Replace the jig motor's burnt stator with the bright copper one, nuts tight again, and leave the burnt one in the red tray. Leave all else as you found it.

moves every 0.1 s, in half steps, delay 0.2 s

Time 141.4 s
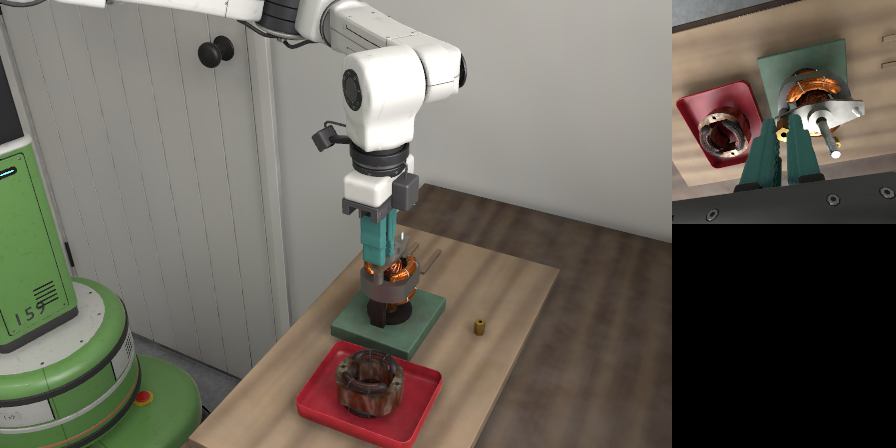C533 R511631432500600500568500573012e482568509

R500498500500612500500
R500498500499610499500e506476500
R500498500499610499500
R500498500500612500500
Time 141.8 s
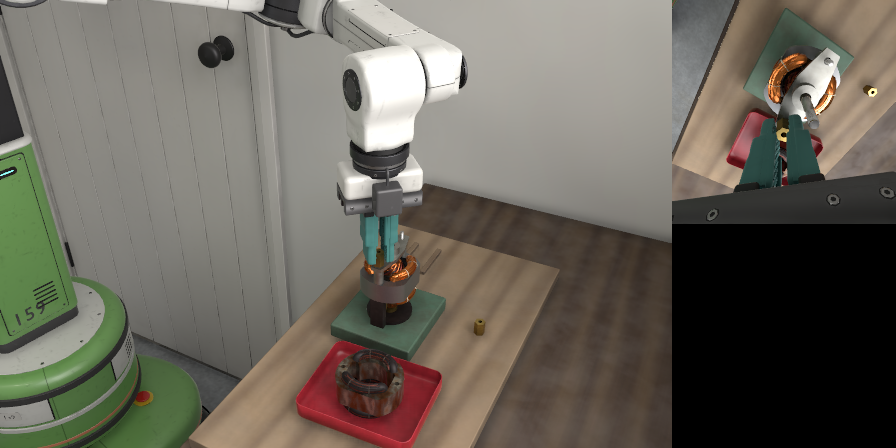C533 R511631432500600500600500501012e483564510

R500498500501612499500
R500498500500612500500e504480499
R500498500500612500500
R500498500500610500500
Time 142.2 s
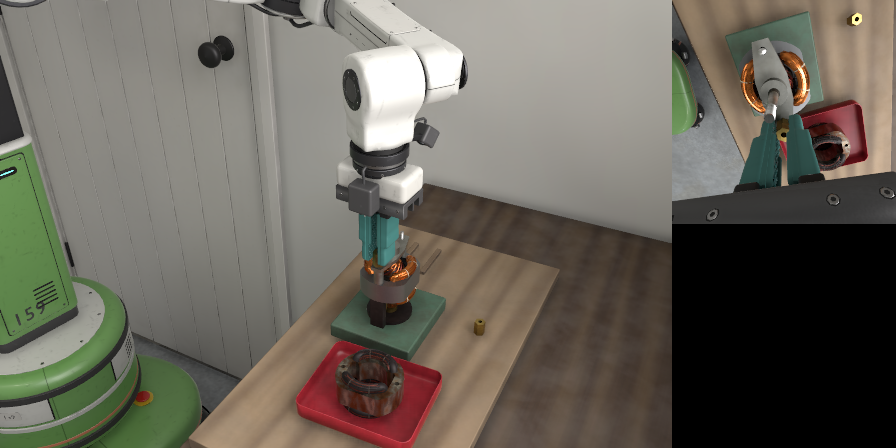C533 R511631432500600500577500436012e484561509

R500498500500610500500e504482499
R500498500500612500500
R499498501500612500500
R499498501500604500510e501488501
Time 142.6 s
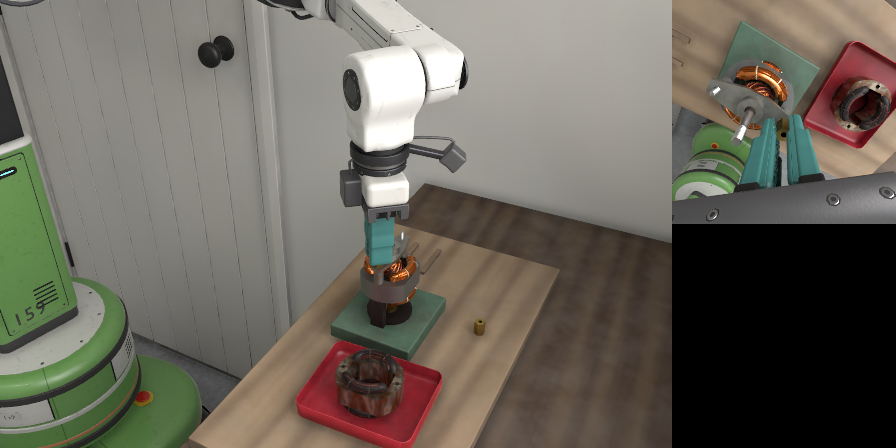C533 R511631432500600500498500400012e485557509

R499498501500566500507
R499498501500526500500
hold
hold
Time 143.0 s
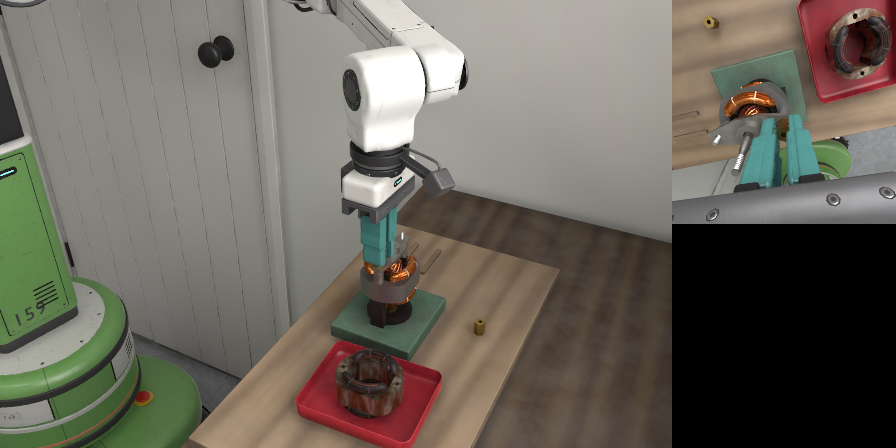C533 R511631432500600500443500418012e485556509

hold
hold
hold
R499500499499454499500
R499500499499410499500e499506501
